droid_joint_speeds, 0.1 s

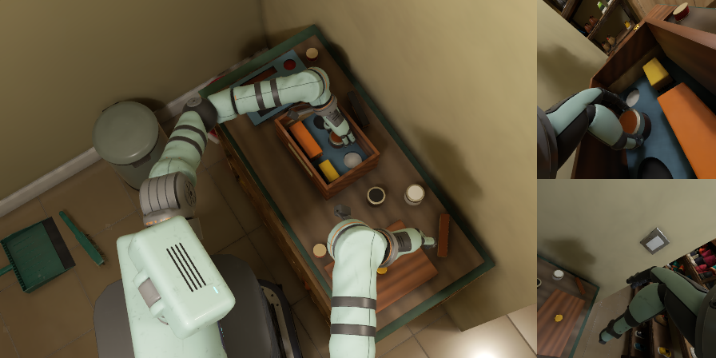R joints 139 46 -90 91 -110 97 -135, 475 -2 470, 0 0 -100, 100 0 0, 81, tips 13 -10 103, 18 89 104, 3 90 105. L joints 20 58 -5 86 111 -85 -29, 480 402 56, 2 1 -100, -58 82 0, 41, tips 11 -12 104, 18 -66 105, 3 -66 105. Torso joints 254. Base. Camera 273 -203 1615, 0 33 -95, 97 -24 -8

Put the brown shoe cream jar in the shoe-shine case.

[0.00, 0.00, 0.00, 0.00, 0.00, 0.00, 0.00, 0.00, 0.000, 0.000, 0.000, 0.000, 0.000, 0.000, 0.000, 0.000, 0.000, 0.00, 0.00, 0.00, 0.00, 0.00, 0.00, 0.00, 0.66, -0.014, 0.130, 0.020, 0.001, -0.090, 0.010, 0.000, -0.055, 0.010, 0.000, 0.000, 0.000, 0.00]
